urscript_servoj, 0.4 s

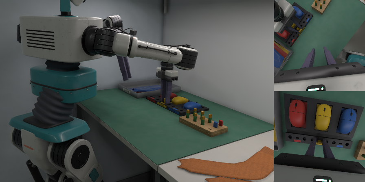R joints 73 51 -79 97 79 -89 70, 477 -274 33, 0 -1 -100, -43 -90 1, 28. L joints 83 -9 -74 104 77 -97 39, 286 -164 177, 8 -25 -97, -94 -34 1, 39. Torso joints 340. Base. Camera -759 -920 474, 80 53 -27, 56 -83 2
servoj([1.2686, 0.8912, -1.3864, 1.6870, 1.3767, -1.5477, 1.2214]) # right
rq_move(198) # right
servoj([1.4424, -0.1631, -1.2843, 1.8138, 1.3468, -1.6926, 0.6852]) # left
rq_move(177) # left
set_torso([0.340])
set_base([0.000, 0.000, 0.0000])

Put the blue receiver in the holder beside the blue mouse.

servoj([1.2984, 0.9007, -1.3656, 1.7035, 1.4017, -1.5897, 1.2249]) # right
set_base([0.000, 0.000, -0.0002])
